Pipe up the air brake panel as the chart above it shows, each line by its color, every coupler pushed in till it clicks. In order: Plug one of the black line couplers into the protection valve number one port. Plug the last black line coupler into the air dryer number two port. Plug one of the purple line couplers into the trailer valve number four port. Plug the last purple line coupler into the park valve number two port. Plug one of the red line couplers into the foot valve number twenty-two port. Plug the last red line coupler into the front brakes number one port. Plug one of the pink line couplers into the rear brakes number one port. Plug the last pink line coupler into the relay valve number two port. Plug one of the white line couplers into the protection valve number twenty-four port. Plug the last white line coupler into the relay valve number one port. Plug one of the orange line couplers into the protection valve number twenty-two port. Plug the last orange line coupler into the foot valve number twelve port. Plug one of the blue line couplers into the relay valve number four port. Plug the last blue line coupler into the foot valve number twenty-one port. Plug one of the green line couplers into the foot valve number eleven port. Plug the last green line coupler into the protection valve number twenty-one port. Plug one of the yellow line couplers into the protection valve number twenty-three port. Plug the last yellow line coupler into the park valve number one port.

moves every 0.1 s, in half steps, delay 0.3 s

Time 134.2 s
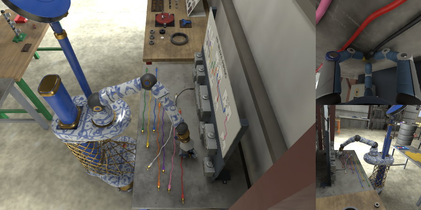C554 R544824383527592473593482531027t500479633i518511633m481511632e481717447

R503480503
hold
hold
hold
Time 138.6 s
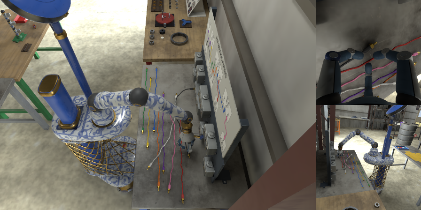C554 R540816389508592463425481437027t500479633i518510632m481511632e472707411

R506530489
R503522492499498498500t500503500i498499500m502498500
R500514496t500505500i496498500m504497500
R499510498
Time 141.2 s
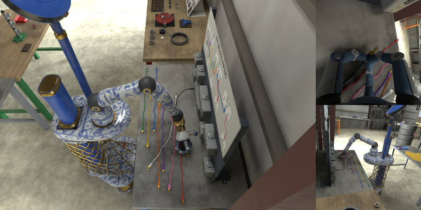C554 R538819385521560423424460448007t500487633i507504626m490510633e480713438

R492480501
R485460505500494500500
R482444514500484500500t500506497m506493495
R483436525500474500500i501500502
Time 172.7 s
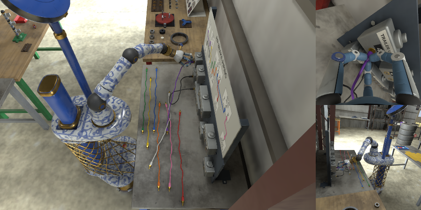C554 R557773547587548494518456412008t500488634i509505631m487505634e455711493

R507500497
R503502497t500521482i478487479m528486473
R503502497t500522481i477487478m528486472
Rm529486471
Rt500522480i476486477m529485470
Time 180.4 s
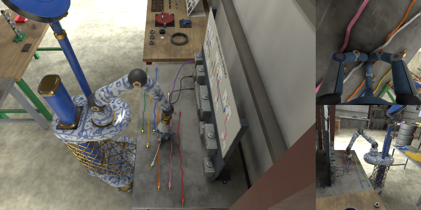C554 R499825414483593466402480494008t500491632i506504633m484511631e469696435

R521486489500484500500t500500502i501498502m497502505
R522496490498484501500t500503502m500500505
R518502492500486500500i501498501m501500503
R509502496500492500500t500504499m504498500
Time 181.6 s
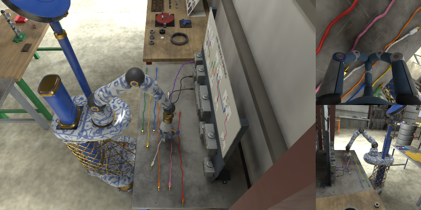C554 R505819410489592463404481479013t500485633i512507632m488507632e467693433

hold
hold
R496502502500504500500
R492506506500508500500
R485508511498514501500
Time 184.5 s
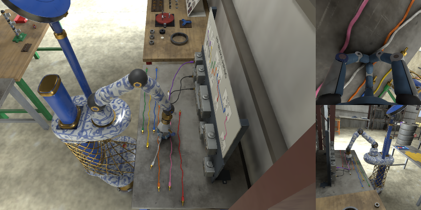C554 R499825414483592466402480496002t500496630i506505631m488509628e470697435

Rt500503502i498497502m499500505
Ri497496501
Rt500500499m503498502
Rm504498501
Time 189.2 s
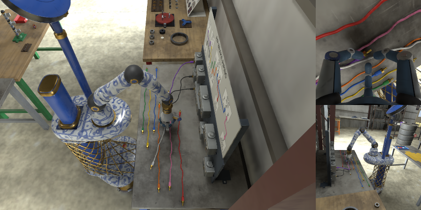C554 R509820433500597475415487449027t500479632i518511633m482510632e466692436

R484506498500510500500
R482502499500512500500
R480500500500512500500
R482498499500512500500
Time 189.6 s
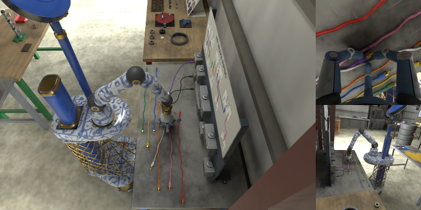C554 R508824434500597476413488451027t500479632i518511633m482510632e468694437

R482498499500512500500
R480500498500512500500
R480500498500512500500
R483498501498512501500
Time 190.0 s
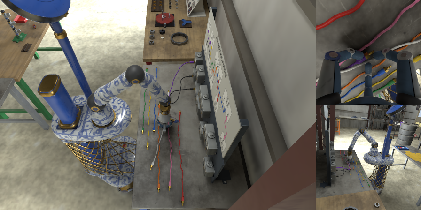C554 R503824434498597476409488461027t500479633i518511633m482510632e467692437

R490490507494508501500
R497480514490502502500
R502472521486498502500
R507472521484498503500e492496543
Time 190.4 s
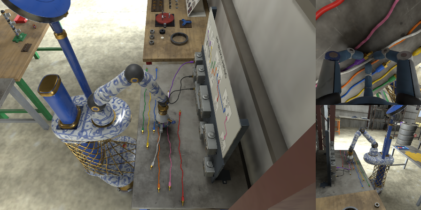C554 R500823434496597475406487467027t500478633i518511633m482510632e466691439

R507474521484498503500e493498538
R505478517487496501500e494500527
R504486509492498501500
hold
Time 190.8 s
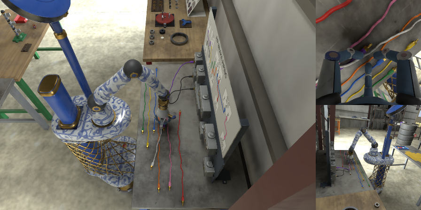C554 R501817439495593463407482467027t500479633i518511633m482510632e464690447

R500500500
hold
hold
hold
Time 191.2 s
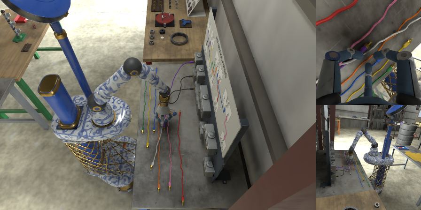C554 R501816440494592461407480468027t500479633i518511633m482510632e463690448

R500502500
R499502498
hold
hold
R500496500
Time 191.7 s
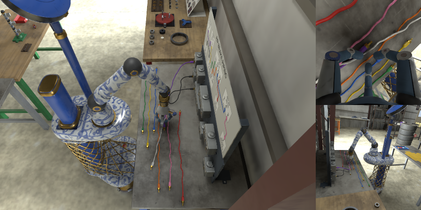C554 R501816440494592461407480467027t500479633i518511633m482510632e464690448

R500482500
R499468494
R493470468500502500500
R485482441500504500500
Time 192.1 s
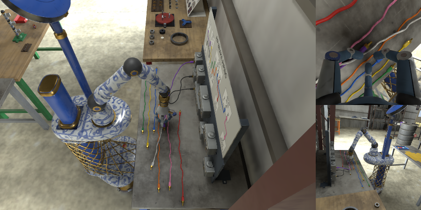C554 R501815439494592461408480467027t500479633i518511633m482510632e463689448

R480492419501508502500
R477498407500508500500
R476502404500508500500
R476502404500508500500
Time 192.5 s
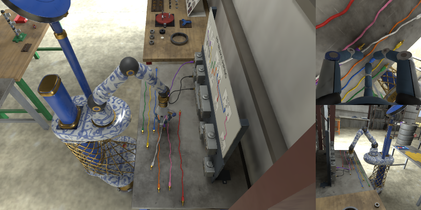C554 R499810431494592462407481469027t500479633i518511633m482510632e459685442

R477500403500508500500
R477500403500508500500
R476502404500508500500
R476502404498508501500e497502464
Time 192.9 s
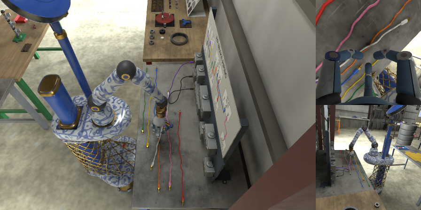C554 R494810410491592462405481475027t500479633i518511633m482510632e457683433

R478500405498508501500e497504464
R480502408500508500500e496506460
R480510419500506500500e500510461
R485516435499504498500
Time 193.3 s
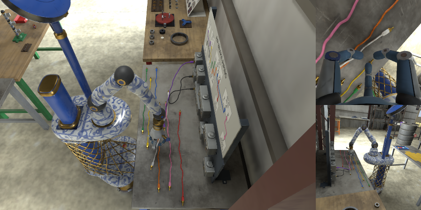C554 R488811389488592463404480481027t500479633i518511633m482510632e455684424

R491522460499504498500
R495526483
R498518496
hold
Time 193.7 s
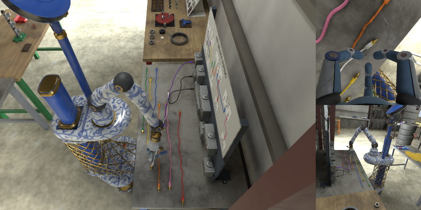C554 R484814372487592464403481486027t500479633i518511633m482510632e456687416

hold
hold
hold
R501512493500498500500
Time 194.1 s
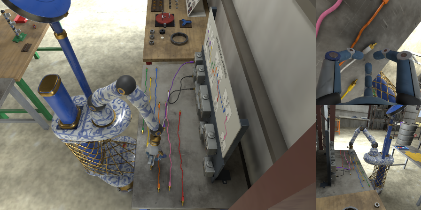C554 R484817372487592464403481486027t500479633i518511633m482510632e458688416

R501526487500496500500
R501534482500494500500
R499534483
R498528490
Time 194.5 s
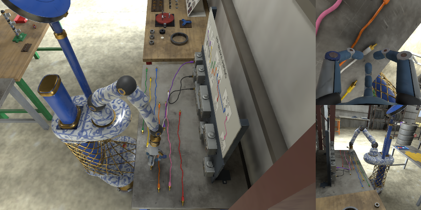C554 R484820370488592463403481484027t500479633i518511633m482510632e460690415

R498520494500498500500t500502500i498499500m502499500
R498512496t500504500i496498500m504498500
R498514496t500504500
Rt500504500m504498500
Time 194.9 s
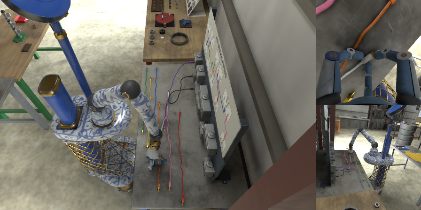C554 R484825368489592463403481482026t500480632i518511632m482510632e463694413

R497516499t500504501m499500500
Rm499500500
Rt500499500i500499501m502499499
Rt500500499i496497499m506496497
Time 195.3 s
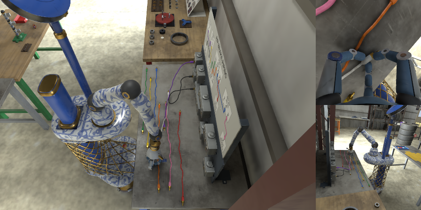C554 R484825368489592463403481482020t500484632i517510631m485509633e463694413

Rt500503498i493495498m509494495
R498510501t500505498i491494497m510494494
R498508501497500503500i491495497
R498504501485500506500
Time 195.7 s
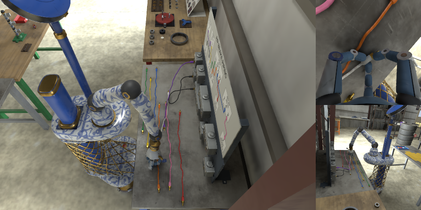C554 R484825367489592463403481482017t500486630i517510630m486508632e464695413

R498500501474500509500t500505498i496498500m510493494
R498498501466500513500t500506497
R498498501463500514500m509492493e549546598
R500498500462500512500t500507497i498499501m509492493
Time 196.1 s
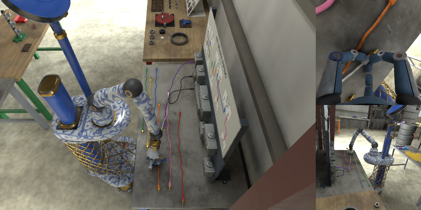C554 R484825368487588454404477484010t500486631i509505626m489509632e468696421

R500498500462500512500
R499498498462500512500
R499496498464500513500t500508496i497499499m509491492
R500486500475500509500
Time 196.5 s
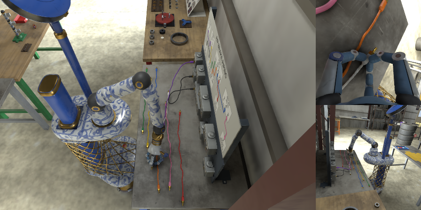C554 R484823368480572434406466491009t500486632i508504627m490510633e476705439

R500476500
R497482499t500507496i499499501m508491494
Rt500506497i500500502m506492495
hold
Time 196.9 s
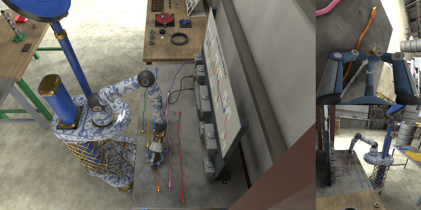C554 R484820367476559423408460498008t500487633i507504627m491510633e479711447

R500498500t500506496
hold
hold
R497500499504502500500
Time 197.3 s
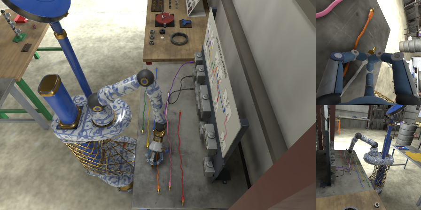C554 R483819367476559423408460498008t500487633i507504628m491510633e478710447

R494502501510506498500
R490502502514508496500
R490502502515508495500
R490502502515508494500
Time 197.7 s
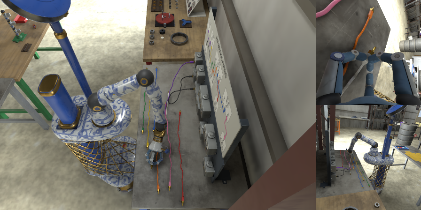C554 R483819368475561425408460499007t500487633i507504628m491510633e478709445

R490502502515508494500
R488502503515508495500
R490502502515508495500
R490502502515508494500
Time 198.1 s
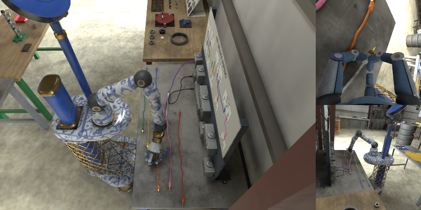C554 R481820368474570434407464500007t500487633i507504628m491510633e475704439

R490502502513508494500
R491506504513506494500
R493510503511506495500
R494516501509506496500
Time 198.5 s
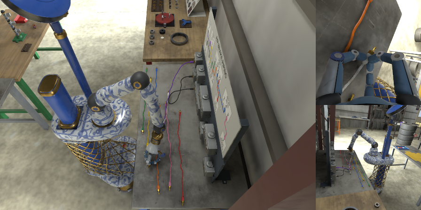C554 R478821369473578444405469502007t500487633i507504628m491510633e472699432

R496520500t500504497i500500501m505494496
R497514499t500501499i500500501m502498499
R500504500502500499500t500499500i501500500m499500500
Rt500499500i502501500m499501500
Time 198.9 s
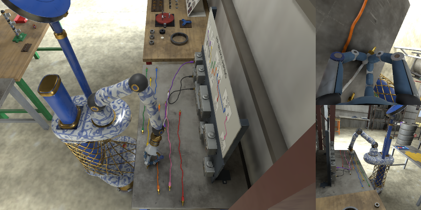C554 R477825370473581449404471503007t500487633i507504627m491510633e472699428

Rt500498500m498501500
Rt500497500i503502500m497501500
Rt500493500i506503502m493502500
Rt500491500i507504503m493501499
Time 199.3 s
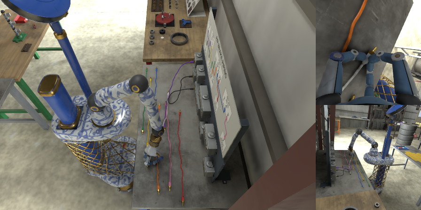C554 R477825370474582449404471503010t500486633i508505627m490511634e472700427

Rt500492500i507504504m494500499
Rt500494500m497499499
R501500502i503502502
R501488502502498499500t500496501
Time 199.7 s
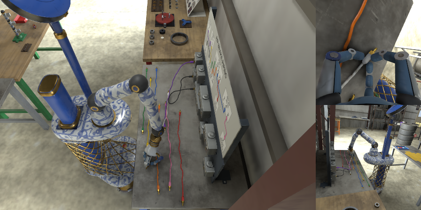C554 R477824370474582449404471503024t500479632i515508630m483512633e471699427

R501474502506494498500t500498502m500499500
R502472504511490495500t500502501
R503478507517484493500t500504500
R504482509519482494500
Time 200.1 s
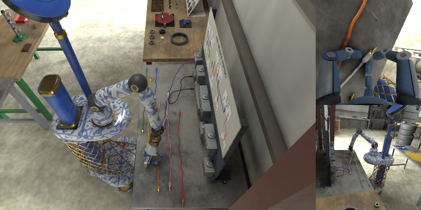C554 R477822370476583450404473501029t500475633i518510632m482511632e469696427

R501486508517482495500
R501490506515486495500
R502494504512490497500
R501496502
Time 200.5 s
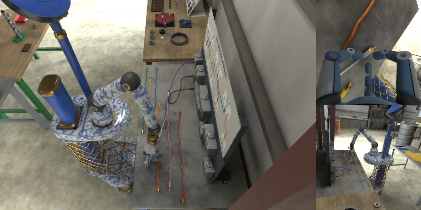C554 R478818372486590458404478486026t500478633i518510632m482511632e461689422

hold
hold
hold
hold
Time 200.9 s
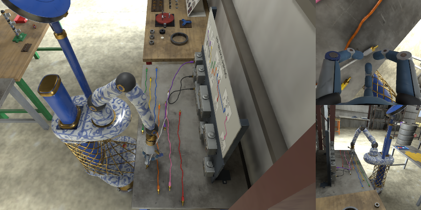C554 R479817373489592462404480480026t500479633i518510632m482511632e458687419

hold
R497512493502504499500
R494524487502508499500
R495530483500508500500
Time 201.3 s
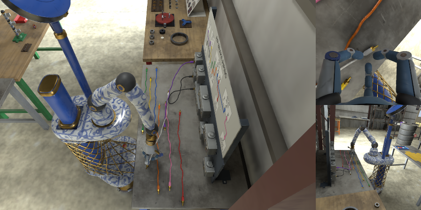C554 R479817373489592462404480480026t500479633i518510632m482511632e458687419

R495530485500508500500
R495526489
R496520491t500502500i498499500m502499500
R498512496t500505500i496498500m504498500
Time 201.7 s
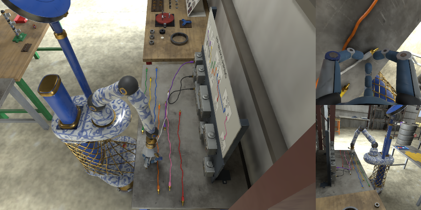C554 R477824369486592464403480486026t500479633i518510632m482511632e461691415

R500510500i497498502m504498500
R500512500500500500500t500504500i498499502m504498500
Rt500503500m503498500
R501512502m499500500
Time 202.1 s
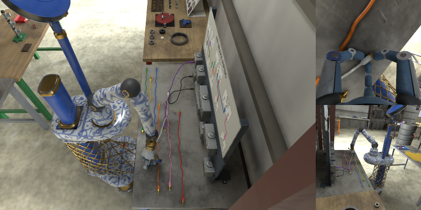C554 R477825368486592463403480487020t500483633i517510630m485509632e463693415

Rt500500499i500501502m501499499
Rt500502497i497498500m505496496
Rt500505496i493496498m509494494
R501506502i492496499
